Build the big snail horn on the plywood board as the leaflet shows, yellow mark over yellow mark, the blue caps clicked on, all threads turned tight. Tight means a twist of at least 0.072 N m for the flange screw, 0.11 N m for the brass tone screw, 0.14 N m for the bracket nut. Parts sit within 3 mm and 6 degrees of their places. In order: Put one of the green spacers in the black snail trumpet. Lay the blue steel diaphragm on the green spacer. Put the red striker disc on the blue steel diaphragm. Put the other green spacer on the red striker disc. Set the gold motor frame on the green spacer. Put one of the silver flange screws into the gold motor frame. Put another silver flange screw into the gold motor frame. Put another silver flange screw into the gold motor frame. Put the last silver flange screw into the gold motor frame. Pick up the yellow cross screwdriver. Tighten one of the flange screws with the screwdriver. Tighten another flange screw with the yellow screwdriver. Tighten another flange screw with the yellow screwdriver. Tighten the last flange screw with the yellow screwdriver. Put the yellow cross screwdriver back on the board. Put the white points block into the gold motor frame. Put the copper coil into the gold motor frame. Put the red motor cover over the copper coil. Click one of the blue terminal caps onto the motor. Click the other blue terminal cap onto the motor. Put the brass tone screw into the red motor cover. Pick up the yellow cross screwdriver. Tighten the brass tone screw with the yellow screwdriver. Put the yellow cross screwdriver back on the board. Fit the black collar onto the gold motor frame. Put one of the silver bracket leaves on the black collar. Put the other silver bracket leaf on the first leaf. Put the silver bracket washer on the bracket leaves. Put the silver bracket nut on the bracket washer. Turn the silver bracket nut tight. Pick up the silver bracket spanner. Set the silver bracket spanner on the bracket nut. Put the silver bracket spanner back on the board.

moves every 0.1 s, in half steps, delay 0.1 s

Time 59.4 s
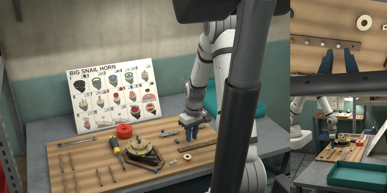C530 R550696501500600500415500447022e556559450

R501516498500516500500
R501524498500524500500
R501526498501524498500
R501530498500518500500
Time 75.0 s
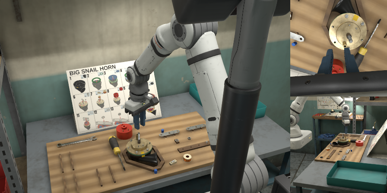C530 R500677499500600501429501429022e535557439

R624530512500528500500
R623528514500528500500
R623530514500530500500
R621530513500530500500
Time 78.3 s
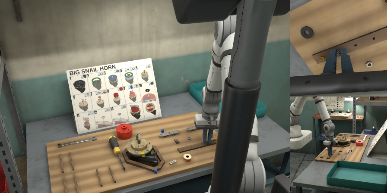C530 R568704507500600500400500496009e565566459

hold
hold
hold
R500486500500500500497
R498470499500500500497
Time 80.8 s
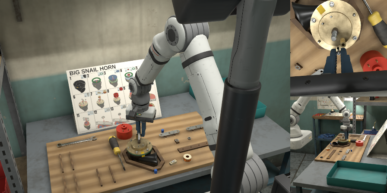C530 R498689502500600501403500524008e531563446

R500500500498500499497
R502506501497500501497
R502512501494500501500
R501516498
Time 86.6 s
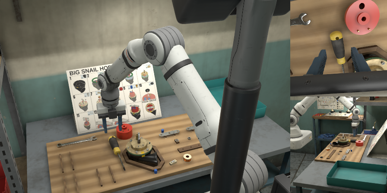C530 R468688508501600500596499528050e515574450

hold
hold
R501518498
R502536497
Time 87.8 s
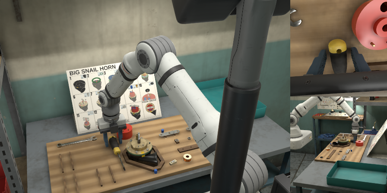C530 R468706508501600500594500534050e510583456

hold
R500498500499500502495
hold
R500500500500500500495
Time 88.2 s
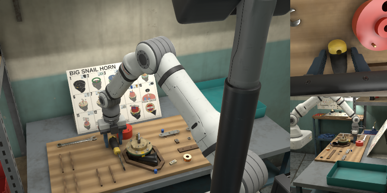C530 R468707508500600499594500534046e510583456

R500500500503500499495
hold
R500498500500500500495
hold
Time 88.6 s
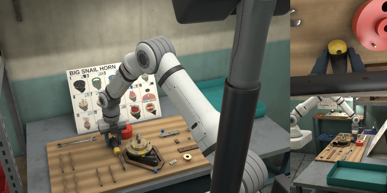C530 R468707508500600501594500534036e510583456

R500500500500500500495
hold
hold
R501500498500500500495
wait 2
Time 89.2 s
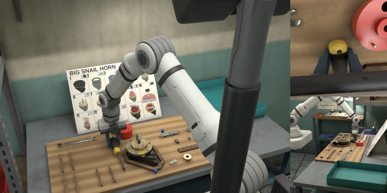C530 R468706508500600500594500534033e510583456

R500500500500500500504
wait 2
R499476502504502501500
R496450502510504499500
R492418504527510499500
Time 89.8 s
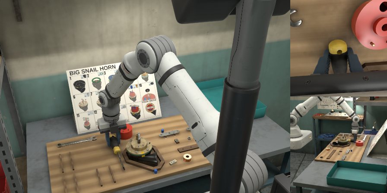C530 R467704508500600502594499533033e511582455

R490402508544516495500
R488398511557522494500
R487404513564524494500
R486410515568524495500
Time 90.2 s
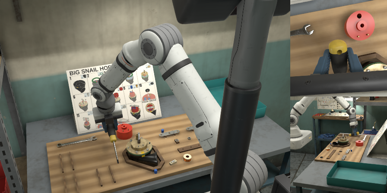C530 R466685510505595532597489520033e513570443

R484412513571526494500
R484414513575528495500
R482418512578528494500
R482428510579528492500
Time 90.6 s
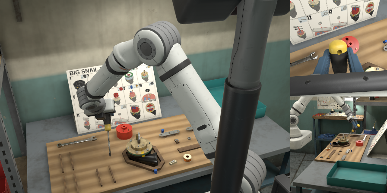C530 R463668512517568571598482494033e510566432

R483438508579528492500
R485460505578528494500
R484484502578528494500
R487512498568524495500
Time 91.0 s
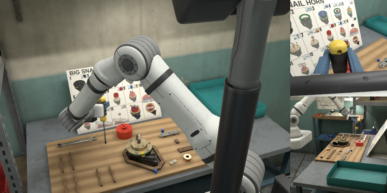C530 R459657513535523591594489467033e498574429

R489530498554520495500
R496536495534512496500
R499530497516506498500
R501518498
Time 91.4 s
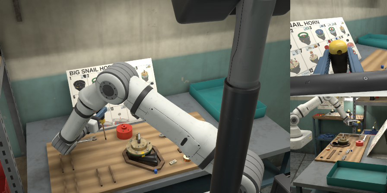C530 R457663513545492589589500454033e484594433

R503508499
R501508498493500503500
R498510496484500506500
R497512491473500511500
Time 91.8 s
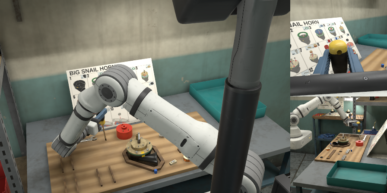C530 R457663512546493589589501454033e483596434

R495514485466500516500
R494516484460500517504
R492516483459500519500
R490516482459500519500
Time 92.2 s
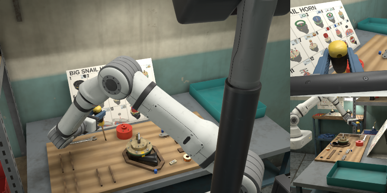C530 R456665510545517588589501454033e486589431

R492516480459500519500
R493514481459500519500
R492514483459502519500
R492514483459502519504
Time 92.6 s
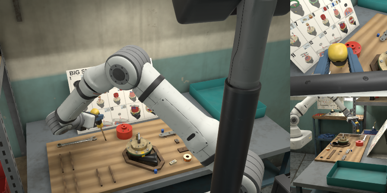C530 R454667506540545580589501454032e492580428

R490512482461500520500
R492512483462500521500
R490512482461500520500
R490512482461500520500
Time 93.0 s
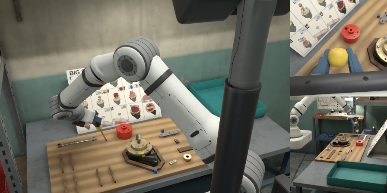C530 R452670502534569565589500454032e497575428

R490512482461500520500
R491512485465500520500
R493508488473500516500
R494506491482500510500
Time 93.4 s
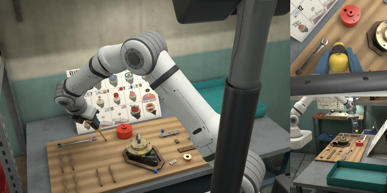C530 R451672499524585546589500454032e502571431

hold
hold
R501494503496500502500
R506470509491500506500
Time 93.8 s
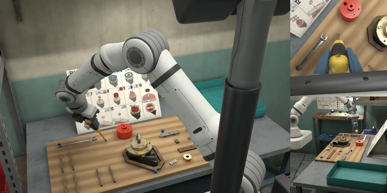C530 R450672498522588541589500454032e503571431

R510436518485500509500
R518402524481500511500
R526392522479500510500
R561418514479502510500
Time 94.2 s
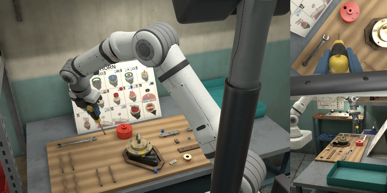C530 R452658502516594531589500454032e509567432

R597456502479502510500
R624484490481502511500
R626490490481500511500
R620494488480500508500
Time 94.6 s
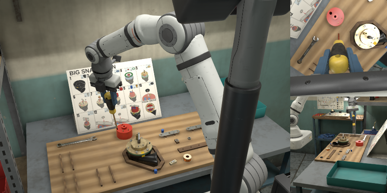C530 R472650502508598518588501453032e524557431

R615494492480500508500
R604496499479500510500
R579496507480502508500
R543500507487502506500
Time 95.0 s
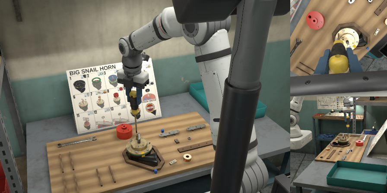C530 R496649501500600502588501453032e540551429

R515502503
hold
hold
hold
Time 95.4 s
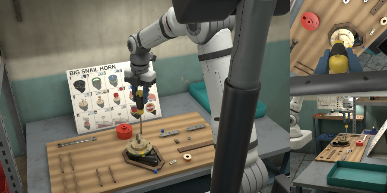C530 R498649502500600500588500453032e541551430

R499508502500468500490
R500514500500436500500
R502520501500418500500
R503518499502424501500
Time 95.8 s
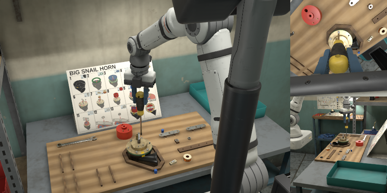C530 R498651502500600499598500479032e541552430

R501516498502450501500
R501512498
R500510500500496500500
R500508500
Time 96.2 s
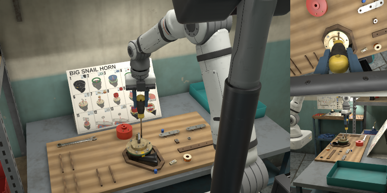C530 R498654502500600500600500509032e540552431

R500506500
hold
hold
R500504500500548500500
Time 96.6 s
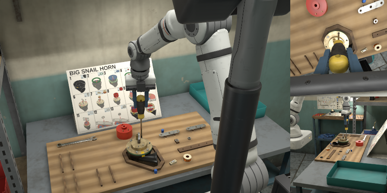C530 R498655502500600500600500509032e540552431

R502502501500596500500
R503502499500622500500
R501502503498624499500
R497502501499626497500
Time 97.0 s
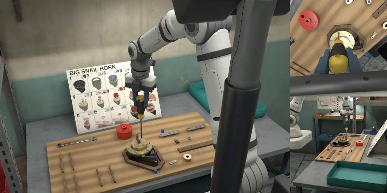C530 R498655502499600500586501449032e540552431

R498502499499626497500
R501502498501624498500
R503502499500624500500
R502502501498624499500
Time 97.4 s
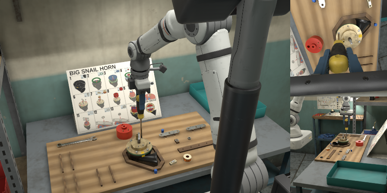C530 R498655502499600500517501401032e540552431

R502502501498622499500
R498502499499622497500
R501502496501624498500
R502502501498624499500
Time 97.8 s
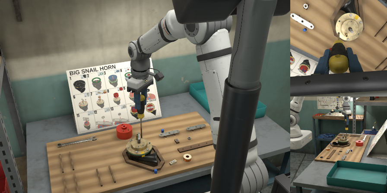C530 R498655502500600500436500423032e540552431

R501502498500622500500
R500502500498622499500
R498502499499622497500
R499502497500624500500
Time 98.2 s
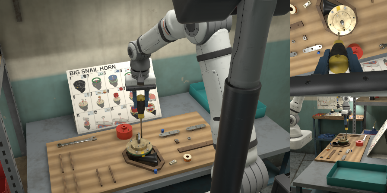C530 R498655502500600501400500498032e540552431

R501502498500624500500
R499502497500624500500
R497502501498622499500
R499502497500622500500
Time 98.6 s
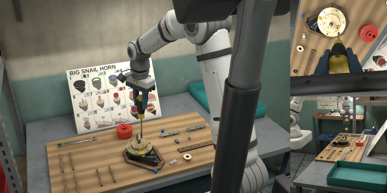C530 R498655502501600501433500575032e540552431

R503502499499624502500
R502502501499624502500
R497502501498624499500
R496502499499622497500
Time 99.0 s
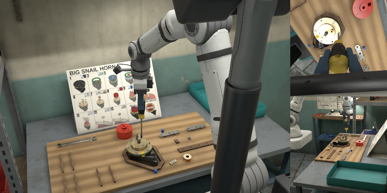C530 R498655502500600500513500599032e540552431

R497500498501614498500
R501492498502576501500
R502484501499524502500
R502484501499456502500
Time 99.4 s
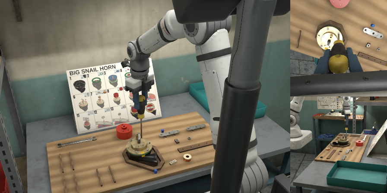C530 R498654502500600500571500571032e540552431

R500492500500404500500
R498498499500380500500
R498500499500374500500
R502500501499374502500
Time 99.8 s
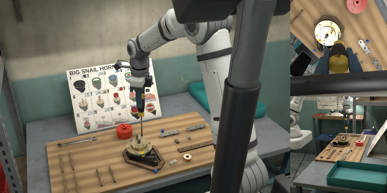C530 R498653502501600500514500599031e540552431

R502500501499374502500
R502498501499374502500
R501498496502374501500
R502498497502374501500
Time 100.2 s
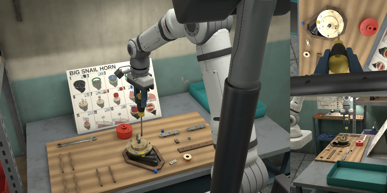C530 R498653502500600500432500574032e540552431

R500498500500374500500
R500500500500374500500
R500500500500374500500
R501498498500374500500
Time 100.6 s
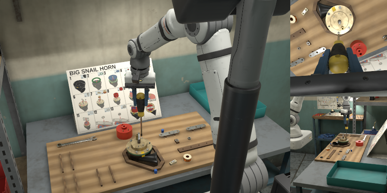C530 R498653502500600500400500495032e541552430

R500498500500374500500
R499500502500374500500
R499500502500372500500
R500500500500372500500
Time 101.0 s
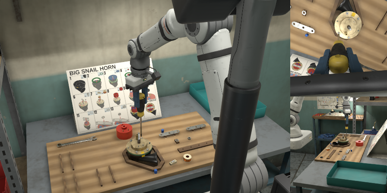C530 R498653502500600500440500420032e541552430

R500500500500374500500
R500498500500374500500
R502498501499374502500
R502498501499374502500
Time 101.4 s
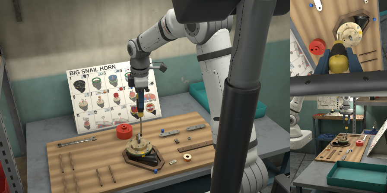C530 R498653502500600500524500403032e540552430

R498502499500382500500
R501510498502422501500
R498516499500468500500
R500512500500494500500
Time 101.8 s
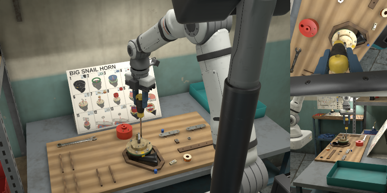C530 R498654502500600500579500439032e540552431

hold
R499502497
hold
hold
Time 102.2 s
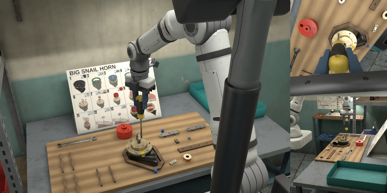C530 R498655502500600501580500440032e540552431

R503502499499550502500
R502502501499598502500
R502502501499624502500
R499502502498626499500
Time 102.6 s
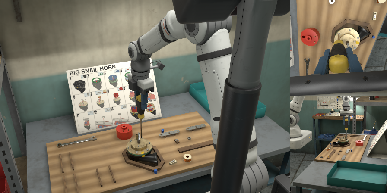C530 R498655502500600500548501412032e540552431

R499502502498628499500
R500502500500628500500
R502502501500626500500
R497502501501626498500
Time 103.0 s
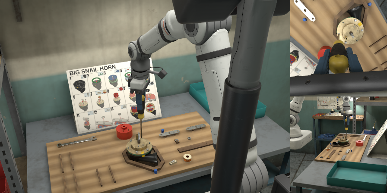C530 R498655502500600500462500407032e540552432

R497502501501626498500
R499502502501626498500
R504502501502626501500
R504502501502628501500
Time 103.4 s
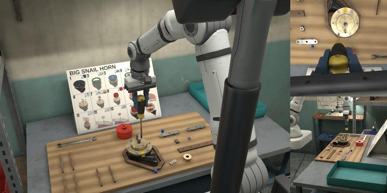C530 R498655502500600500405500470032e540552432

R502502501501628498500
R496502502501626496500
R496502502501626496500
R502502501501626498500
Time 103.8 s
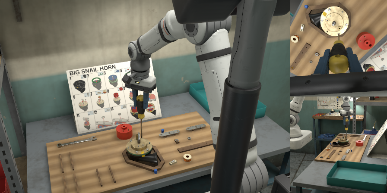C530 R498655502500600499416500555032e540552432

R503502499503626499500
R502502501501626498500
R501502503499626497500
R501502503499626497500
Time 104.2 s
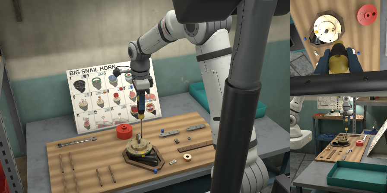C530 R498655502500600500489500599032e540552431

R503502499501626498500
R503500499501618498500
R501492498501578498500
R500484500499526497500
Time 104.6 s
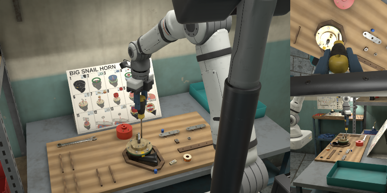C530 R498655502499600500566500575032e540552431

R499484502498456499500
R498492499500404500500
R502500501499380502500
R500500500499376502500
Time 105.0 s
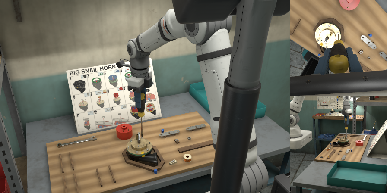C530 R498653502501600500535500594032e540552431

R502498501499374502500
R501498496502374501500
R501498496502374501500
R499498497500374500500
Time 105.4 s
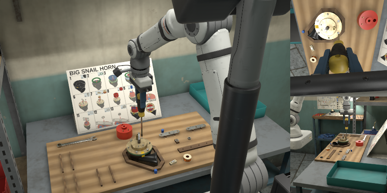C530 R498653502500600500451500587032e540552431

R502500504499374502500
R502500504499374502500
R500498500500374500500
R498498499500372500500
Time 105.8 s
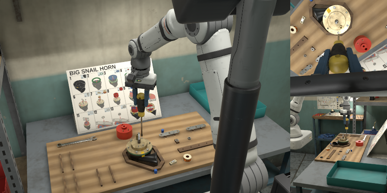C530 R499653502500600500402500517032e541552431

R498500499500372500500
R500500500500374500500
R500498500500374500500
R498498499500374500500
